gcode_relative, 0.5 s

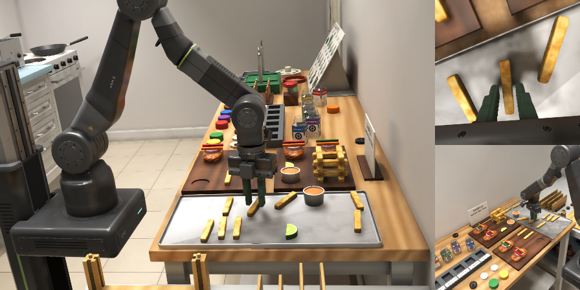R 529 -55 28, 0 -1 -100, 97 -23 0, 23. Base. Camera 698 -1141 580, -21 92 -34, 98 19 -9

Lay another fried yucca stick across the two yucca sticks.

G91 G1 X0.2 Y0.8 Z-6.3 A0.0 B0.0 C0.0 S20.4
